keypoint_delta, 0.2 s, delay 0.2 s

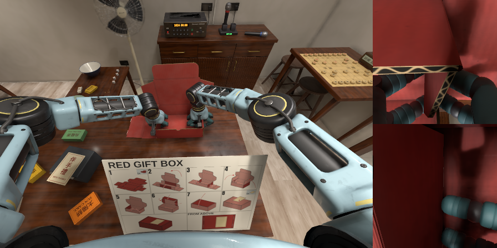R 74 599 443, 14 99 0, -99 14 1, 15, tips 19 -18 108, 19 13 103, -19 13 104, -19 -18 108. L -140 582 446, 1 94 34, -100 1 0, 0, tips 18 -2 126, 19 -15 128, -19 -5 122, -19 9 122. Base. Head 0 53. Camera 605, 0 80 60, 100 0 0

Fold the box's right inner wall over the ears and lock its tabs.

R500500500485502501515498500t500510493i500489495m500488494r500516489 L500502500500500500500500501t500486491i500517493m500508495r500489493 B500500500 E500500
